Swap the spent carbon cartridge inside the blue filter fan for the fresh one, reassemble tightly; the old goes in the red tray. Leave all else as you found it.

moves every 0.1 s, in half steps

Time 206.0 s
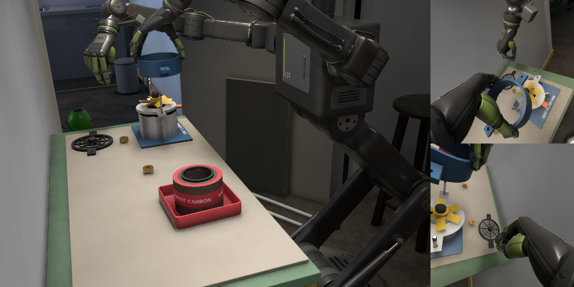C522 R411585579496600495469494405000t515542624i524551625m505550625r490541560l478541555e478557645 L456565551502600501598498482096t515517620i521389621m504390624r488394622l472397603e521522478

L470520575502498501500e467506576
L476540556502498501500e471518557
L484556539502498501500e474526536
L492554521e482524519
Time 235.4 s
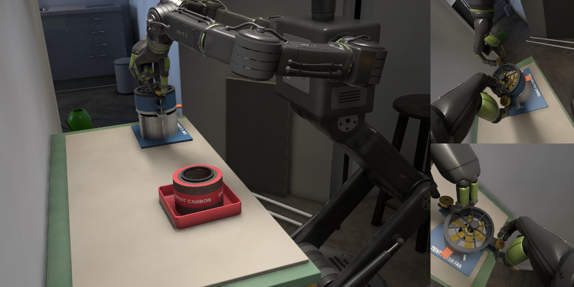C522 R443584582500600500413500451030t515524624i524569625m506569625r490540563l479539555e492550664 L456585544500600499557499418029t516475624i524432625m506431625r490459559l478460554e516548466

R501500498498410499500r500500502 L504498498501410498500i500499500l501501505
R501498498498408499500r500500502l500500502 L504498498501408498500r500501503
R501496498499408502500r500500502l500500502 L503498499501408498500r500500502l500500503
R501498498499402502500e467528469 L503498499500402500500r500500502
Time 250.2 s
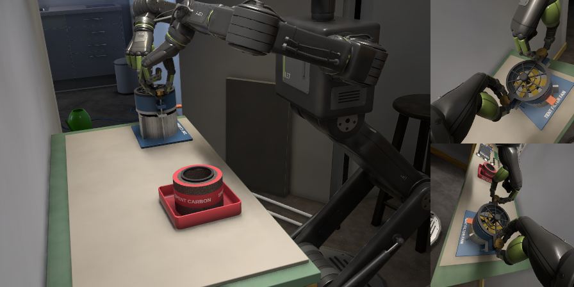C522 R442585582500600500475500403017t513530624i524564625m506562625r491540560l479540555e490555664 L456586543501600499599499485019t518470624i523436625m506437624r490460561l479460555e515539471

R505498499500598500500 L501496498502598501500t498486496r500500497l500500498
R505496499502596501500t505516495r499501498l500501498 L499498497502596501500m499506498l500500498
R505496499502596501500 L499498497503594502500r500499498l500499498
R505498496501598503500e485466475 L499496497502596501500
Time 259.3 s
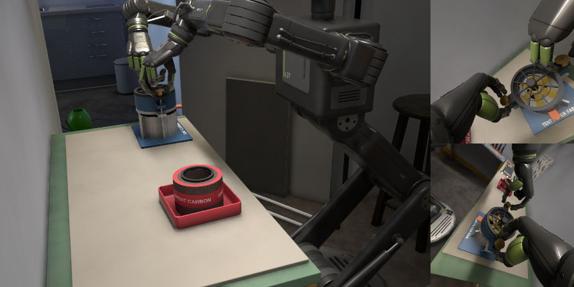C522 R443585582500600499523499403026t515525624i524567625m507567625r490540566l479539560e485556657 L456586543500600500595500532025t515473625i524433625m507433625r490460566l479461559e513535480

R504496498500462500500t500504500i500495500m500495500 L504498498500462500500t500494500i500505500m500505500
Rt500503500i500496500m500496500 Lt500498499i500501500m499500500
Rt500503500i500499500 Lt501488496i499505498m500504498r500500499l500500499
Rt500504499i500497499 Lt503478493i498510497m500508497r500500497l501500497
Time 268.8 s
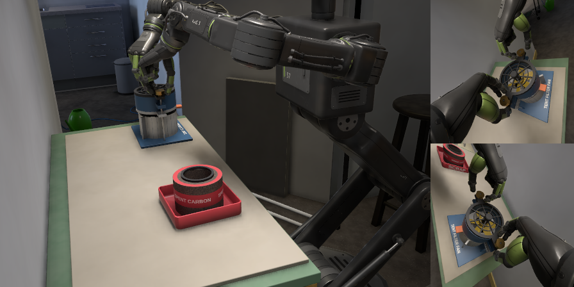C522 R443585583500600499447499415032t515523624i524571625m506570625r490541561l478540554e493553667 L456586544500600500589500455033t515477624i523429626m506429625r490459560l478460554e516544466

Rr500500502l500500503 Li500501499r500501506l500499504
Rr500500502l500500502 Lm500501500
R503498499500492500500r500500502 L503498499500492500500m500501500
R503498499500478500500r500500502l501500501 L503498499500478500500l500500501
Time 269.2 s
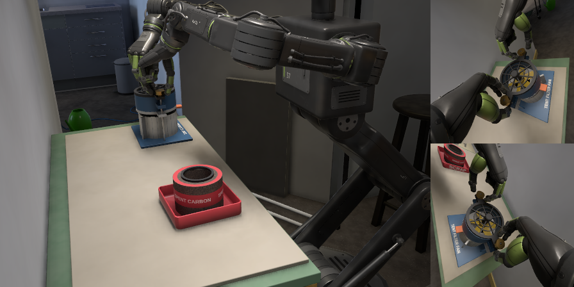C522 R443585582500600499449500414031t515523624i524570625m506570625r490541563l478540558e493553666 L456586543500600500590500457032t515477624i523430625m506430625r490460565l478460558e516544466

R504498498500454500500r500500502l501500501 L504498500500454500500r500500501e497468524
R503498499500424500500r500500502 L505498499501424498500
R501498498499420502500t500504500i500496500m500495500l500499502e469504466 L504496498500420500500t500495500i500504500m500505500l501501502
R502498497497438501500l500499501 L501496498500440500500
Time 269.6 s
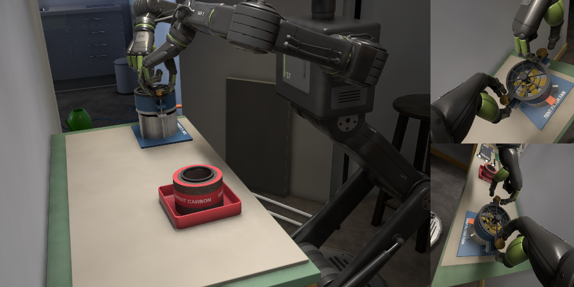C522 R443585582500600500492500400029t515524624i524569625m506569625r490540566l479540559e489555662 L456586543500600500600500502029t516475624i523431625m506432625r490460566l478460559e515537474

R502496497500464500500i500496500m500495500 L503496499500464500500t499495500i500504500m500505500
R504496498500484500500t500503500i500496500m500495500 L504498498t499496500i500504500m500505500
Ri500496500m500495500 Lt500496500m500501500
Rt500498500i500496500m500499500 Lt501494499i500502500m500502499r500500499l500500499
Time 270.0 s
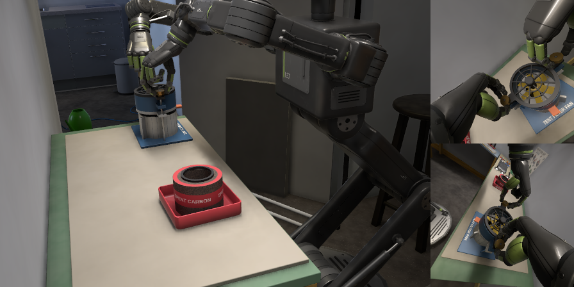C522 R443585582500600499509499400021t515527624i524564625m506563626r490540566l479539559e487555659 L456586543500600500598500518021t515471625i524435625m506436626r490460566l479461560e514535477

R503498499502510501500t501500500i499500500m500498499 L504498498500508500500t502483494i499507497m499507496r500500497l500500497
R503498499502524501500t501512497i499496498m500493497r500500499l500500499 L503500499500522500500t503472489i498513495m499513494
R503498499502546501500t502524493i498490497m499488495r500500497l501500497 L503498499500544500500t503471488i498514495m499514494r500500497l501500497
R502498501500570500500i498490497 L503498499499570502500i498515495r500500497e511528453
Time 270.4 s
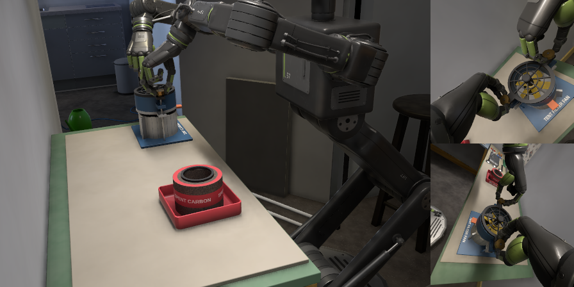C522 R443585582500600500491500400019t514529624i524563625m506563625r490540564l479539558e489555662 L456586543501600500600499501017t517469624i523436625m505438624r490460563l479461557e515537474

R502498501500572500500t504521493m499487494r500500497l501501497 L502498501501574503500t500472488r500500497l501499498
R500498500500558500500t507524491i498490496m500485493r500500497 L502498501502556501500r500500497l500500498
R499496502499536502500t508527490i499490496m499483492l500500498 L501496503502536501500t494473489i498516495m501510496r500500497l500500498
R499496502499516502500t508528489i499490496m499483492r500500497l500500498
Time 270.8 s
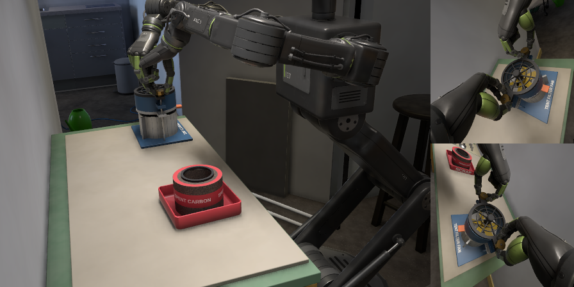C522 R443585582500600499452499413017t512530623i524560624m506563625r491540561l479540555e493554666 L456586543500600500592500460015t522468624i524435625m505440624r490460560l479460554e516543467

Rl500500498 Lt492473489r500499498l500499498
Rt509527489r499501497l500501498
Lt491473488
Rt504514496i498495498m500491497r500500499 L502496504500502500500t495486496i499508498m500505498
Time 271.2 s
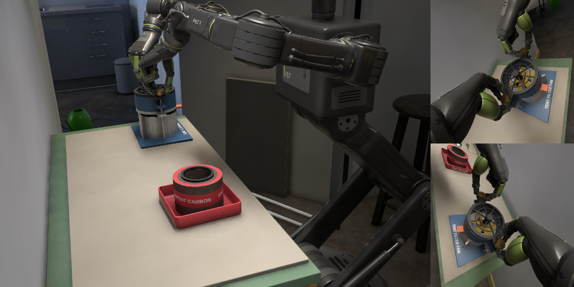C522 R443585582500600499450499413016t512530623i525561624m506563625r490541558l479541552e493553667 L456586543500600500591500459016t522468624i524435625m505440624r491460558l479459552e517543466

Rt499500500i500499500m500499500r501499501l500499501 Lt501500500i500499500m500501500r500501501l500501501
Rt500498500i500502500m500502500 Lt501502500i500498500m500498500
Rt500496500i500504500m500504500r500500501 Lt500503500i500496500m500496500
Rt501493500i500509500m500509499r500500502l500500502 Lt497508500i500492500m500489500r500500502l500500502
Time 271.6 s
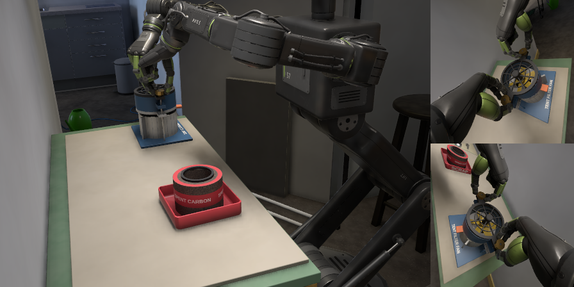C522 R443585582500600499450499414022t512527624i525563624m506565626r491540559l478540553e493553666 L456586543500600500591500458022t523472624i524433625m505437625r491461559l478460553e516543466

Rt502493501i499510501 L504498500t494509500i500495500m501489500r500500504
Rt503496501i499507501m500504500r500500502 Lt494506500m501493500r500500503
Ri499502500r499500502l500500502 Lt496502500m501498501r500500502l500500502
Lr500500502
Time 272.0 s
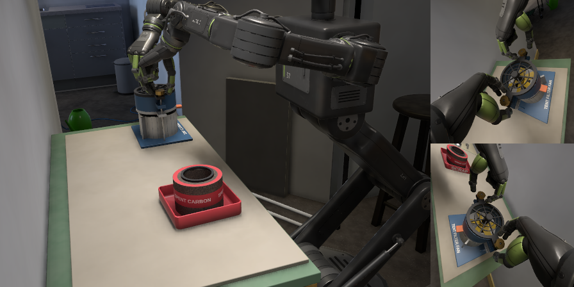C522 R443585582500600499450499414036t514521624i524573625m506572625r491540561l478540555e493553666 L456586543500600500591500458037t516479624i524428625m506427625r491461562l478460555e516543466

R503496499r500500502 Lt499499500l500500502
Rr500500502l501500502 L503496499r499499503l501501504
Rr500500502 Ll501501503
R503490499r500500502l500500502 L503490499
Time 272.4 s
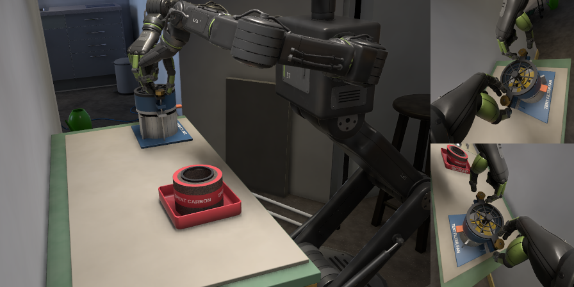C522 R443585582500600499450499414036t515521625i524572625m506572625r490540564l479540558e493553666 L456586543500600500591500458036t516478624i524428625m506428626r490460566l479461559e516543466

R503478499r500500502 L503478499
R505466503 L508466495
R508456510e504482500 L515456490
R516450528t500489500i500512501m500512500 L530450481t499512500i500488500m500488500
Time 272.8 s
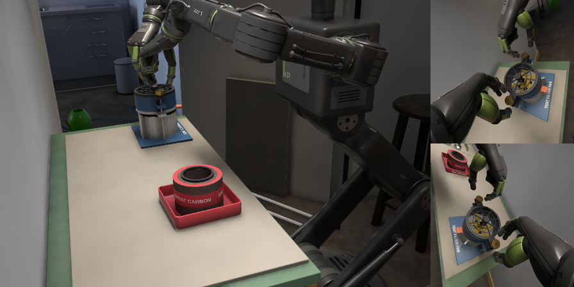C522 R444577584500600499450499414037t515521625i524573625m506573625r490540566l478540559e494551666 L458578542500600500591500458037t516479624i524427625m506427626r490460566l479461559e518540466

R527448553t500483500i500517501m500517500 L553448469t499517500i500483500m500483500e535470468
R535454567503500499500i500514500 L567454458
R534458571 L570458456
R529468561 L560470461
